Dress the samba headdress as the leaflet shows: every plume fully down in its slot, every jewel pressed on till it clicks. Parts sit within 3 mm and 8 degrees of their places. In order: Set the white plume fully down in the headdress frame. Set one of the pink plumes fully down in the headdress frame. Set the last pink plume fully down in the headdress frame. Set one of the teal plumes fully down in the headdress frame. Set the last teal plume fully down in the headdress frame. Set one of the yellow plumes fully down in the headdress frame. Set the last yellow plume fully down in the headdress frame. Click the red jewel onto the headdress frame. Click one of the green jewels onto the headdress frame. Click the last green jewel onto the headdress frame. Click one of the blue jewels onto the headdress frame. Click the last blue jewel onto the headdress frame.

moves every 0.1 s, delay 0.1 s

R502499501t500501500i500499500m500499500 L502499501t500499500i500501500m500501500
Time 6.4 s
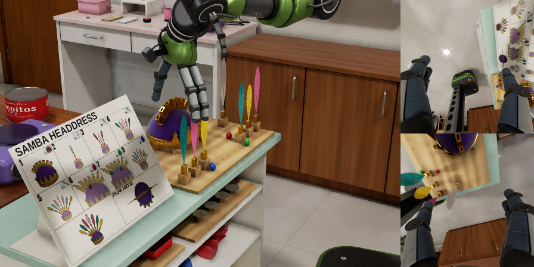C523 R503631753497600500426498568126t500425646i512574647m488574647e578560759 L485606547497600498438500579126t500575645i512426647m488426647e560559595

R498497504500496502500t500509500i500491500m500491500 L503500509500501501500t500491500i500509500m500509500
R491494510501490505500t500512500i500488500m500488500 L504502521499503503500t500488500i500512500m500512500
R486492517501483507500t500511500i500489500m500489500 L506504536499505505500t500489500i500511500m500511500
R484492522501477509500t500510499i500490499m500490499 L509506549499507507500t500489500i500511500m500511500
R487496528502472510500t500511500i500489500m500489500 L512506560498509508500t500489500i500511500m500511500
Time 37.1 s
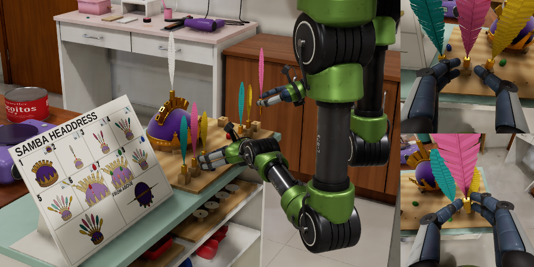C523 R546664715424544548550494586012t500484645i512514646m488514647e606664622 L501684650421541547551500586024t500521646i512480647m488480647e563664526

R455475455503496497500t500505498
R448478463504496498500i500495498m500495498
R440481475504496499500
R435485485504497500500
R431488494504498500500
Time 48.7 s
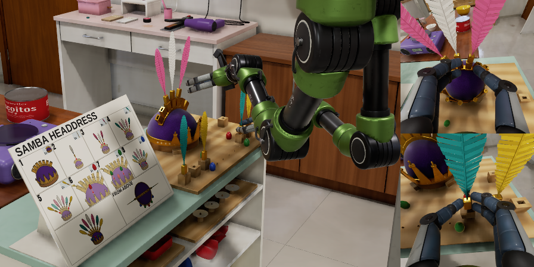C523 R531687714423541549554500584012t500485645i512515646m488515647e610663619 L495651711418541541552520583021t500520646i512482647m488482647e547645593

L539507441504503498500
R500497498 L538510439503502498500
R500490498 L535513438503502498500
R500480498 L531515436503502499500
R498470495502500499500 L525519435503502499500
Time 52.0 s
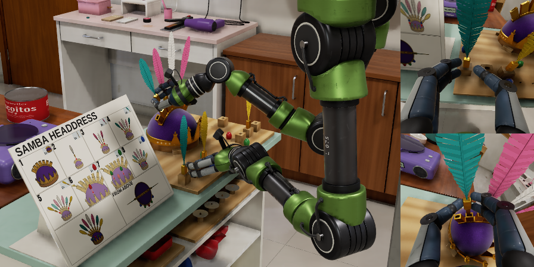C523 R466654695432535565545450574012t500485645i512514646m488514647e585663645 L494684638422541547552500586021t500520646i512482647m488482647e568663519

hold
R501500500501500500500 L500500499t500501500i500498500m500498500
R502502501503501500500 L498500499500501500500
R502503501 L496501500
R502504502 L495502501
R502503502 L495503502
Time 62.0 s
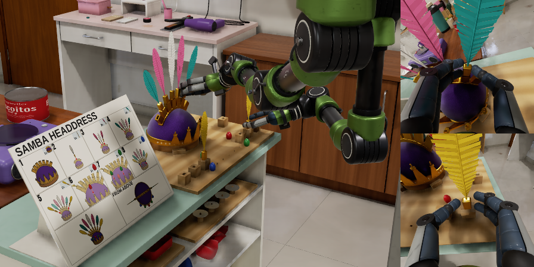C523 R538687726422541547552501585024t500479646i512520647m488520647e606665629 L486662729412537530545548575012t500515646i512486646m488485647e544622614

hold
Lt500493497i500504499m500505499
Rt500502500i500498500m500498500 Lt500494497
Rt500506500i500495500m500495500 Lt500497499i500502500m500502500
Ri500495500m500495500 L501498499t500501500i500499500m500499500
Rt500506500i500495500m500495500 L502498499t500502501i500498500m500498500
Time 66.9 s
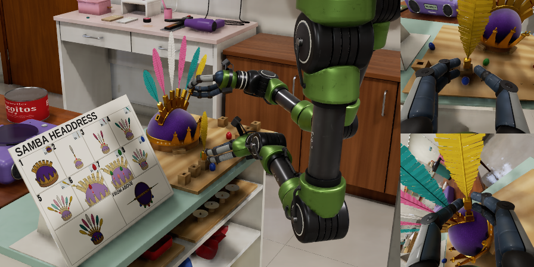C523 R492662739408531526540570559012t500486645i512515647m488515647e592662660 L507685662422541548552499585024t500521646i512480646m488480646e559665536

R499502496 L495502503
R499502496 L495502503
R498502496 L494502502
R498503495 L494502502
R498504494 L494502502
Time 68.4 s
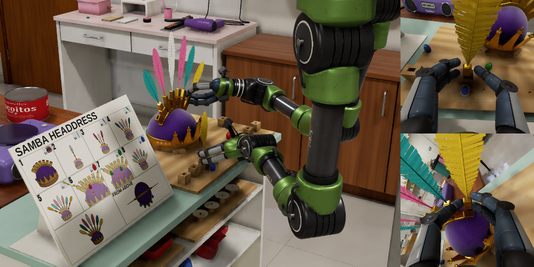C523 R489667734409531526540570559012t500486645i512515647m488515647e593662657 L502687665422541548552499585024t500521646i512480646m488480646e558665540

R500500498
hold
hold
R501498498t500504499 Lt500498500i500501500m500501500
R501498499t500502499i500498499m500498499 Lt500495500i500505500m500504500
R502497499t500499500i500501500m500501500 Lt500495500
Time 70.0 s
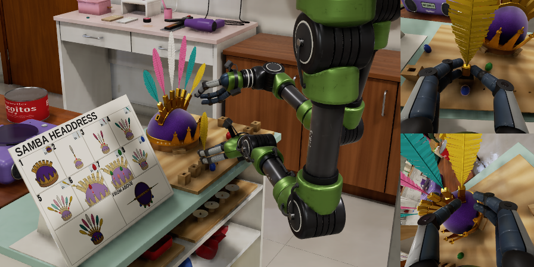C523 R500667732417552522553558562021t500481645i512519647m488519647e595663655 L502687665422541548552499585012t500514645i512485646m488484646e558665540

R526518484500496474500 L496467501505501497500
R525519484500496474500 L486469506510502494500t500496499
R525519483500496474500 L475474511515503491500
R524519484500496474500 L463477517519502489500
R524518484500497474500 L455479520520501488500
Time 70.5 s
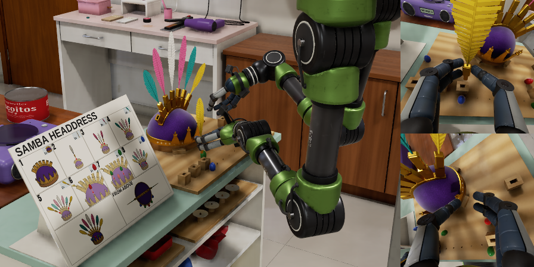C523 R511675726440578517566537565021t500480646i512519647m488518647e595663654 L498676667426541553553489584013t500514645i512485647m488484646e558665541

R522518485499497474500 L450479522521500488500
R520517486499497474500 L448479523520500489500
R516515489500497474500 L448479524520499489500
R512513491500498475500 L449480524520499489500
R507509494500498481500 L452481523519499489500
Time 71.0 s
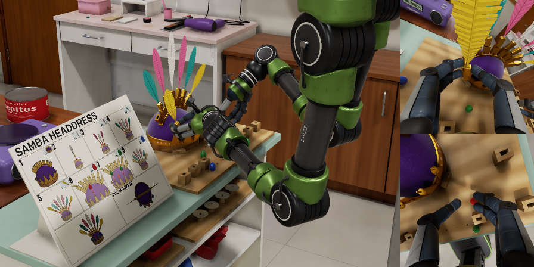C523 R520683720470594515572512568021t500480646i512519647m488518647e593663655 L479668677433537564550459576013t500514645i512485647m488485646e550663553

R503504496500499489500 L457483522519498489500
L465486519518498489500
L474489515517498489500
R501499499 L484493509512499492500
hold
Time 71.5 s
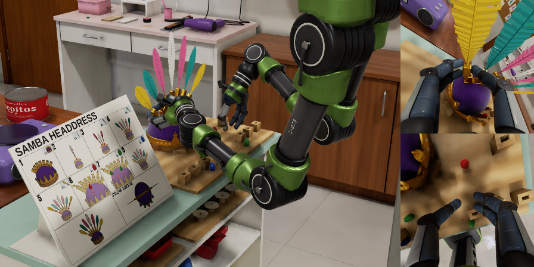C523 R522686719486598514572500569021t500480646i512519647m488518647e590662657 L463662686437530571540434563013t500514645i512485647m488485646e541659564

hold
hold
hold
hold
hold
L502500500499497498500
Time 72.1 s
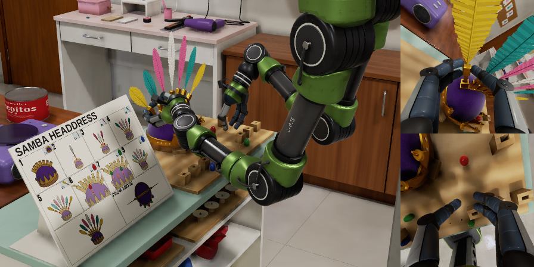C523 R522686719486598514572500569021t500480646i512519647m488518647e590662657 L461661688437528573537429560013t500514645i512485647m488485646e539658565

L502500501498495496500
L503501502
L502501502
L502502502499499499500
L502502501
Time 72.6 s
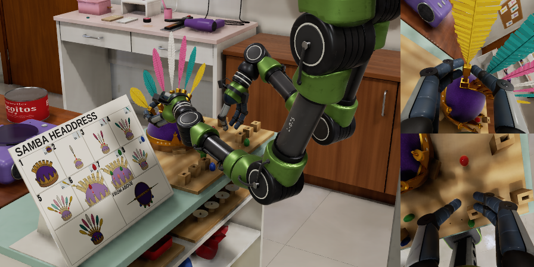C523 R522686719486598514572500569021t500480646i512519647m488518647e590662657 L461662688435532569532429562013t500514645i512485647m488485646e540658566

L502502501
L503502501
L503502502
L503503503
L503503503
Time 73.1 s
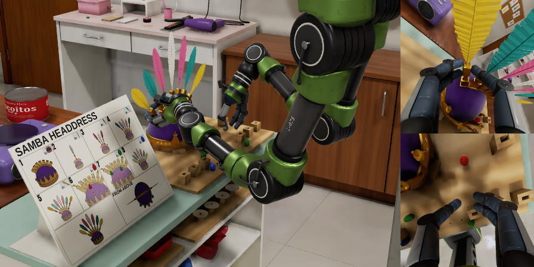C523 R522686719486598514572500569021t500480646i512519647m488518647e590662657 L462663689435532569532429563013t500514645i512485647m488485646e540658567

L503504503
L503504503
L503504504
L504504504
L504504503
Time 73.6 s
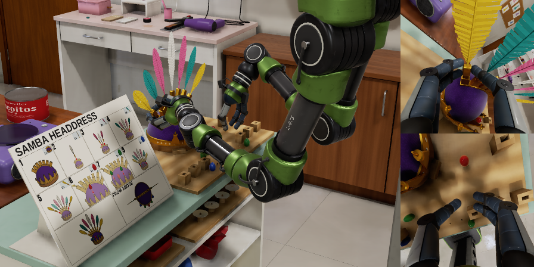C523 R522686719486598514572500569021t500480646i512519647m488518647e590662657 L463665691435532569532429563013t500514645i512485647m488485646e540657568

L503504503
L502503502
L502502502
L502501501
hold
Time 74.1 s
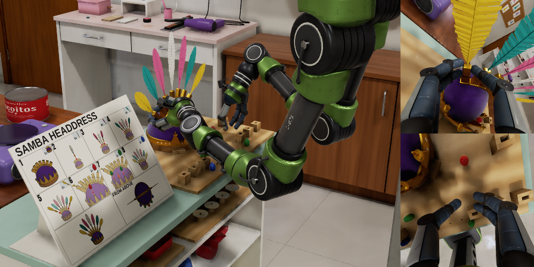C523 R522686719486598514572500569021t500480646i512519647m488518647e590662657 L464667693435532569532429563012t500514645i512485647m488485646e540657569

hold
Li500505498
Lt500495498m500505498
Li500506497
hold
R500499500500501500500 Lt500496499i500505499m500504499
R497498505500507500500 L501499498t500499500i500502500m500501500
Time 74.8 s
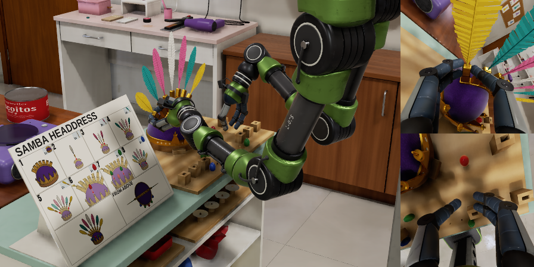C523 R522686719486598514572500569021t500480646i512519647m488518647e590662657 L464667693435532569532429563012t500514645i512485646m488485646e540657569

R492496510500514500500 L501498498t500501500i500499500m500499500
R489495514500520500500 L502498497t500502500i500498500m500498500
R487495517500522500500 L502497496t500503500i500497500m500497500
R487495517500523500500 L504494491t500503500
R487495517500523500500 L507490486t500503500m500499500
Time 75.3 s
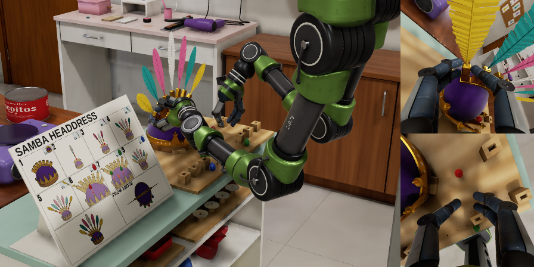C523 R518685724489598516585500552021t500480646i512519647m488518647e588661659 L465667692435533569532429563017t500516645i512482647m488482647e540657569

R486495515501524501500 L508490485499502499500m500501500
R485496514501524501500 L509493485497504499500
R483498511501524501500 L510498486494507497500t500501500
R482501508501523500500 L512503487491508496500t500501500
R482504505501523500500 L515508486488509494500m500499500
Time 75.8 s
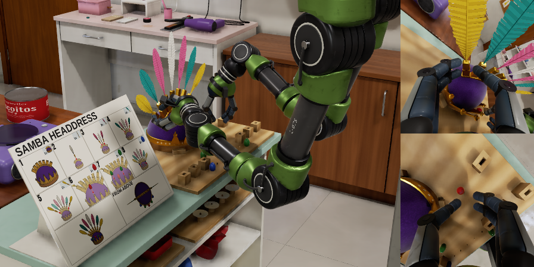C523 R512684730495598519598501521021t500480646i512519647m488518647e585660661 L468664687439536571534431564020t500519645i512482647m488482647e542659564

R484505501501522500500 L518510485486509493500t500501500
R489504499501516500500 L521512483483509491500
L524512482481508490500
L526511482479506490500
L527510482478504490500
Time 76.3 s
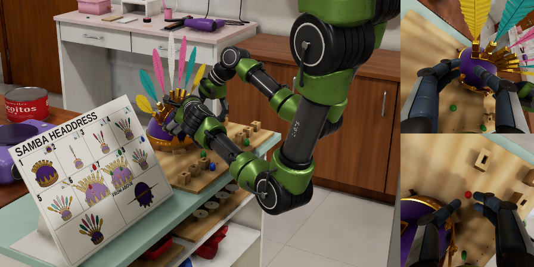C523 R507686731500598520600500498021t500480646i512519647m488518647e582659661 L476669682453556568536442573021t500520645i512482647m488481647e544661560

L527508483477503490500
L527507483477502490500
L527506483477501490500
L528505484477501490500
L529504484477500490500
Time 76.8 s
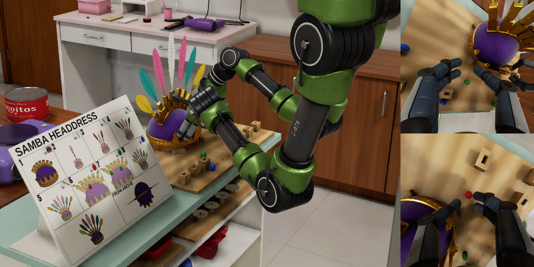C523 R507686731500598520600500498021t500480646i512519647m488518647e582659661 L488673675465580548533462587021t500520645i512482647m488481647e544661561

L530503484476499491500
L531503484476499491500
L530502485477499491500
L528502485479499492500
L524501487481499493500
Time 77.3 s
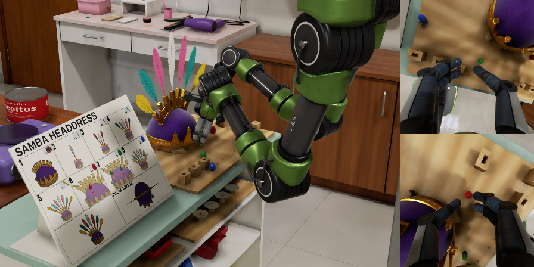C523 R507686731500598520600500498021t500480646i512519647m488518647e582659661 L500675668475595520529488595021t500520645i512482647m488481647e544658568

L517501491487499495500
hold
L504500497
hold
hold
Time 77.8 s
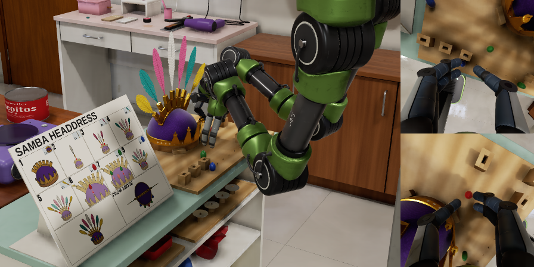C523 R507686731500598520600500498021t500480646i512519647m488518647e582659661 L505676665480598506528500596021t500520645i512482647m488481647e543656573

hold
R501503500t500498500i500501500m500502500
R501508501500501500500
R501512502t500499500
R501514502
R501514502
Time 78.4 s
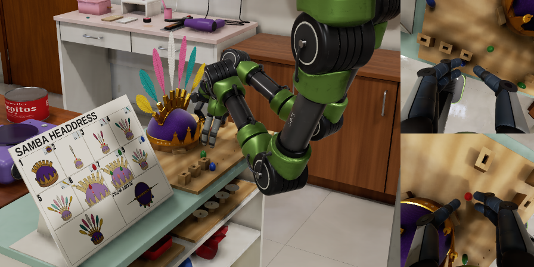C523 R507689732501598520600500497024t500479646i512520647m488520647e582659660 L505676665480598506528500596021t500520645i512482647m488481647e543656573

R501513502
R501511501
R501509501
hold
R500502500
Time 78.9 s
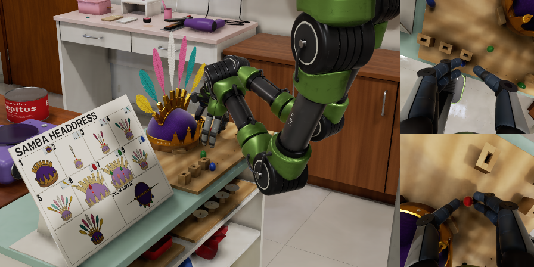C523 R508694733501598520600500497024t500479646i512520647m488520647e583660660 L505676665480598506528500596021t500520645i512482647m488481647e543656573

hold
hold
hold
Rt500504500i500495500m500495500
Rt500505500i500494500m500494500
Rt500505500i500494500m500494500
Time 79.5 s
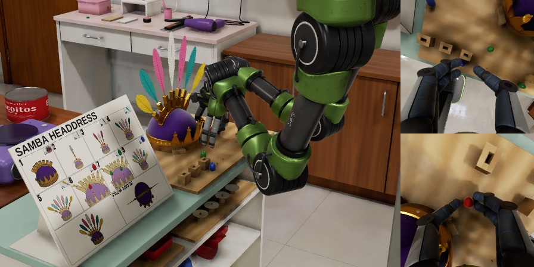C523 R508694733500598520600500497020t500481646i512518647m488518647e583660660 L505676665480598506528500596021t500520645i512482647m488481647e543656573

Rt500505500i500494500m500494500
Rt500505500i500494500m500494500
Rt500501500i500494500m500499500
Rt500502499i500497499m500497499
Rt500506497i500496497m500495497
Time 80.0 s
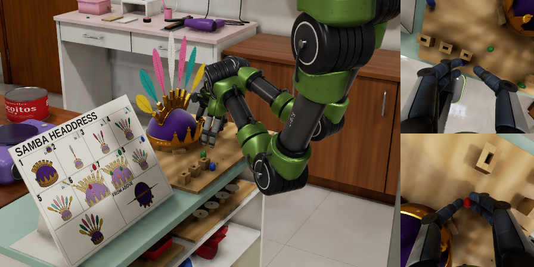C523 R508694733500598520600500497011t500484646i512511648m488514648e583660660 L505676665480598506528500596021t500520645i512482647m488481647e543656573

R500498499t500508497i500495497m500493497
R501492499t500507498i500496498m500495498
R501483499t500506498
R501473498500498500500
R501464497500497500500
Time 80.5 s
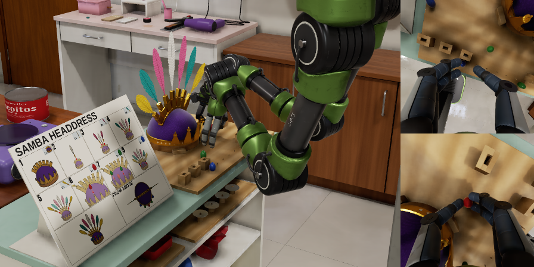C523 R508692733500598520600500497009t500485645i512511647m488513647e583660660 L505676665480598506528500596021t500520645i512482647m488481647e543656573

R499456490500495500500
R496451481499494499500
R491452468499492499500i500495498m500494498
R486458457499491498500t500507497
R482468449499491498500
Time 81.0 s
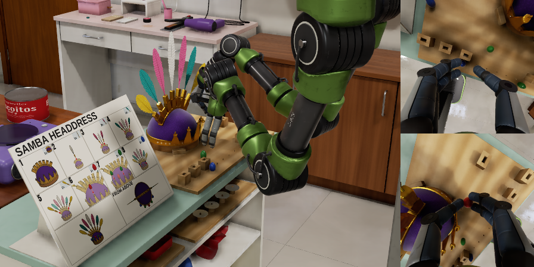C523 R506674727499598520600500505009t500486645i512511647m488513647e580658662 L505676665480598506528500596021t500520645i512482647m488481647e543656573

R479476446498491498500
R480483449498491498500
R482487455498492498500
R486490463499492498500
R489492472499493499500
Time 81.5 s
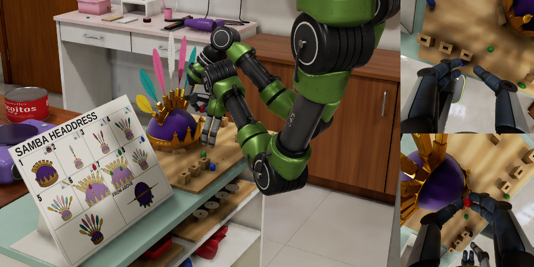C523 R498666707500598518598497517009t500486645i512511647m488513647e575658659 L505676665480598506528500596021t500520645i512482647m488481647e543656573

R493495482
R496497490499497500500
hold
hold
hold
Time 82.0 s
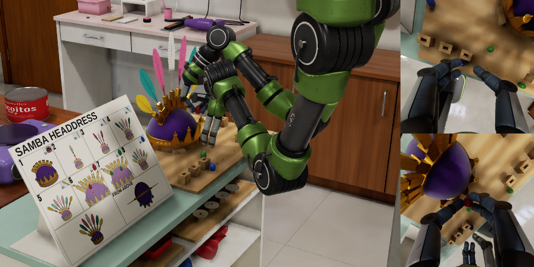C523 R495665702499599517597497523009t500486645i512511647m488513647e573657657 L505676665480598506528500596021t500520645i512482647m488481647e543656573

hold
R502503499501500500500
R503506499
R503509499
R502509499
R501509499
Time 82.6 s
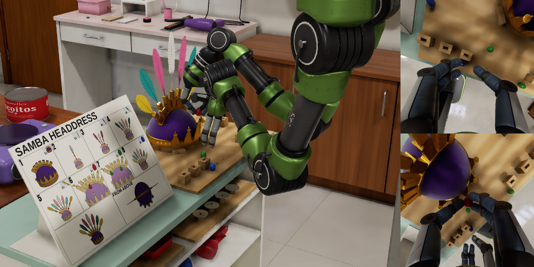C523 R496667702499598518597496523009t500486645i512511647m488513647e574658657 L505676665480598506528500596021t500520645i512482647m488481647e543656573

R501508499
R500506499
R500504499
R500503499
R501503499
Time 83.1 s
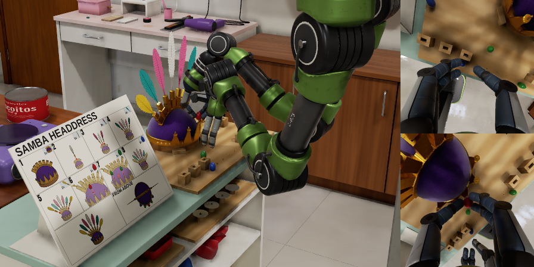C523 R496670702500598518597496523009t500486645i512511647m488513647e576659656 L505676665480598506528500596021t500520645i512482647m488481647e543656573

R501503499
hold
R500501498
hold
hold
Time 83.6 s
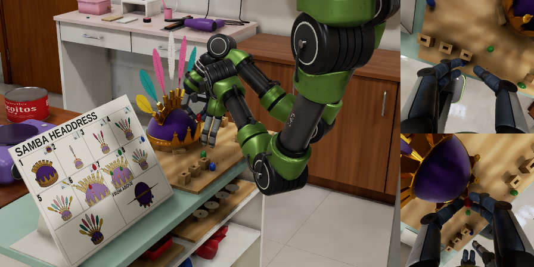C523 R496671702500598518597496523009t500486645i512511647m488513647e576659655 L505676665480598506528500596021t500520645i512482647m488481647e543656573

hold
R501499499t500508497i500493497m500492497
R501501499t500515494i500488495m500486494
R501502499t500521489i500483492m500481491
R501504499t500522489i500483492
R501505499
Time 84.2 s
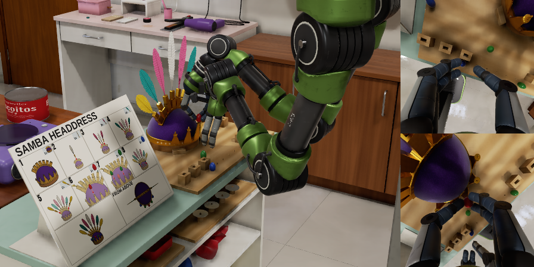C523 R496672702499598518597496523007t500487645i512510646m488513647e577659655 L505676665480598506528500596021t500520645i512482647m488481647e543656573

R501505499t500520490m500481491
R501505499
R501506499
R501508499
R501509499
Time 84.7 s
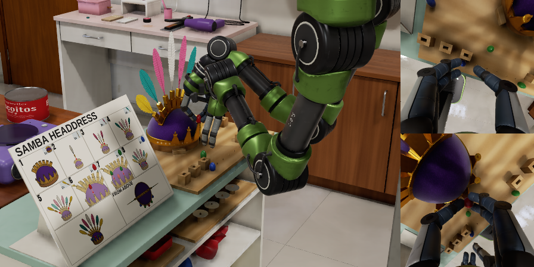C523 R496673702499598518597497523006t500488644i512510646m488512646e577659655 L505676665480598506528500596021t500520645i512482647m488481647e543656573

R501509499
hold
hold
R501503499t500515493i500487495m500485494
R501499498t500505498i500496498m500495498
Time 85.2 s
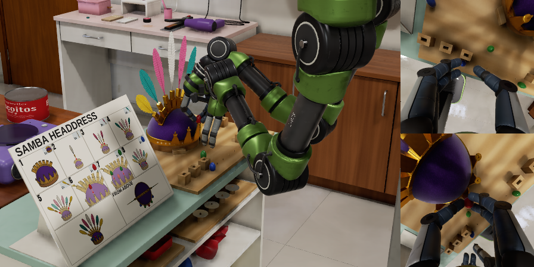C523 R496673702499598518597497523006t500488644i512510646m488513646e577659655 L505676665480598506528500596021t500520645i512482647m488481647e543656573

R501497498t500499500i500501500m500501500
R501495498t500498500i500502500m500502500
R501489497t500497500i500503500m500503500
R502483495t500497500i500504500m500504500
R510478492501499501500t500494500i500507500m500505500
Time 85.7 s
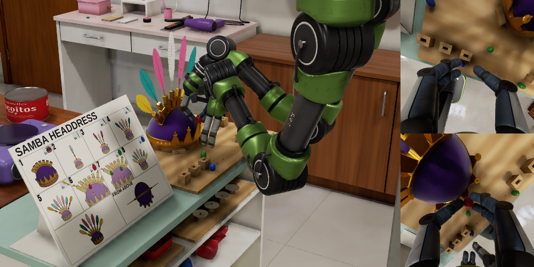C523 R496672702500598518597496523013t500484644i512513646m488515646e576659655 L505676666480598506528500596021t500520645i512482647m488481647e543656573

R521479491501499502500t500496501
R536489493500499503500
R548501496500499502500t500499501
R555514501
R557524505500500501500 L501500500
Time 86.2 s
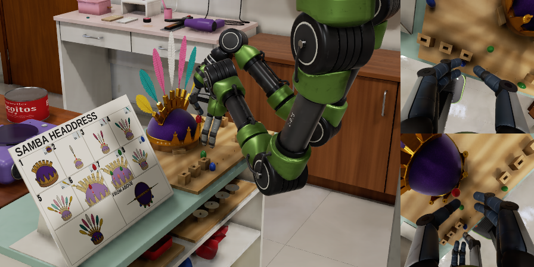C523 R505666699497598518597499524023t500479645i512520646m488520646e582661653 L505676665480598506528500596021t500520645i512482647m488481647e543656573

R555530508 L499503507
R552532509501501500500 L498507516
R546531509 L496512525
R539529507501500500500 L495516532
R529526506501500501500 L495517533
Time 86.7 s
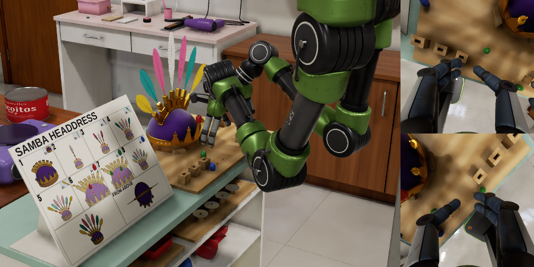C523 R526677702496598519597500524024t500479645i512520646m488520646e599665643 L504678670480598506528500596021t500520645i512482647m488481647e542655576

R520523504 L496516532
R511515503 L496515526
R506508501 L496513519
L497509511
R501500499
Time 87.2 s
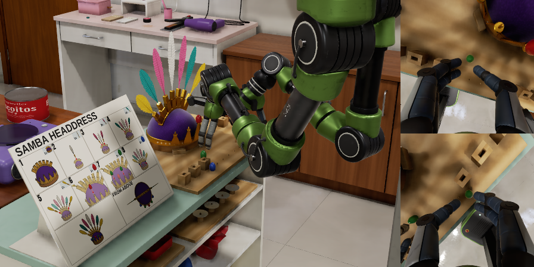C523 R534686705495598519597500524024t500479645i512520646m488520646e605665637 L502685682480598505528500596021t500520645i512482647m488481647e540650584

hold
L501500499
hold
hold
L499504500t500502500i500498500m500499500
L498508500
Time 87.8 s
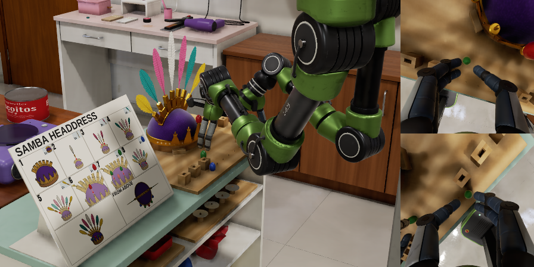C523 R534686705495598519597500524024t500479645i512520646m488520646e605665637 L502686683480598506528500596021t500520645i512482647m488481647e540650585

L498512500t500501500
L497514500m500499500
L497515500
L497514500
L498512500
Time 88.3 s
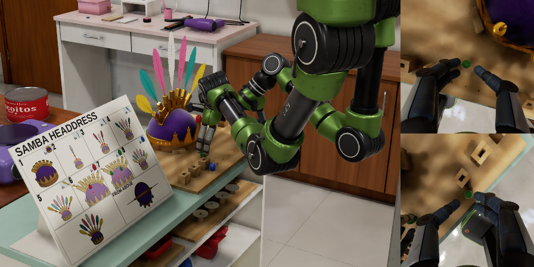C523 R534686705495598519597500524024t500479645i512520646m488520646e605665637 L501691684480598506528500596025t500521645i512480647m488480647e540650584

L499509500
hold
L500502499
hold
hold
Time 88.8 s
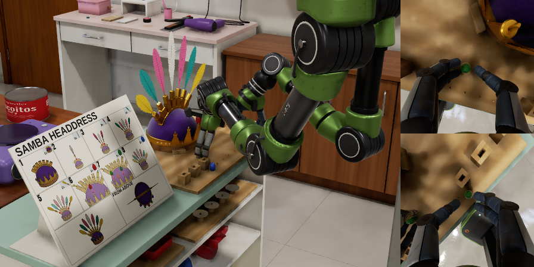C523 R534686705495598519597500524024t500479645i512520646m488520646e605665637 L500694684480598506528500596025t500521645i512480647m488480647e539650584

Lt500496500i500505500m500504500
Lt500495500i500506500m500505500
Lm500505500
Lt500495500i500506500m500506500
Lt500495500i500506500m500506500
Lt500495500i500506499m500506499
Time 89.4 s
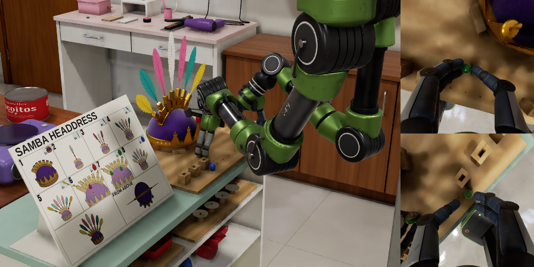C523 R534686704495598520597500524024t500479645i512520646m488520646e605665637 L500694684480598506528500596015t500516645i512486647m488483647e539650584

Lt500501500i500501499m500507499
Lt500499499i500503499m500502499
Lt500495498i500505498m500503499
Lt500491497i500507498m500505498
L501498499
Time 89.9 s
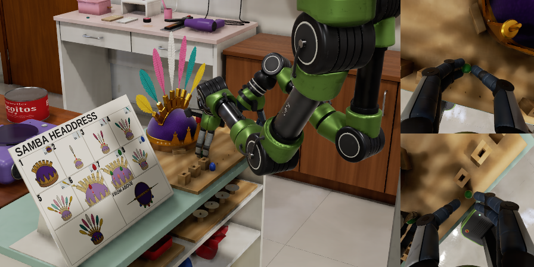C523 R534686705495598519597500524024t500479645i512520646m488520646e605665637 L500694684480598506528500596011t500515646i512487647m488486647e539650584

L500491499500499501500
L500481499i500508497
L497468498500498500500t500495499i500506498m500504499
L493458497500498499500
L484449500500496499500t500495498
